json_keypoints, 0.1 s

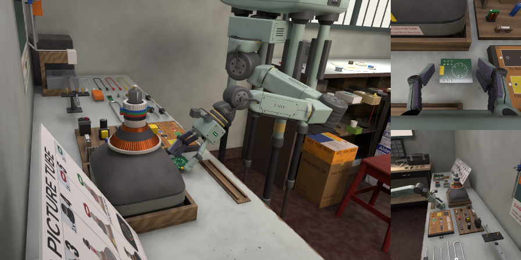R 665 131 789, 63 -24 -74, -35 -94 0, 90. Base. Camera 1225 697 1209, -68 -63 -38, -70 71 8
{"arm": {"points": [588.5, 159.3, 877.2, 683.8, 182.0, 788.8, 645.3, 79.3, 789.0]}, "base": [0.0, 0.0, 0.000]}

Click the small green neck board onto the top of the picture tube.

{"arm": {"points": [588.5, 159.3, 875.2, 678.3, 167.5, 786.8, 650.7, 93.8, 787.0]}, "base": [0.1, 0.1, 0.000]}
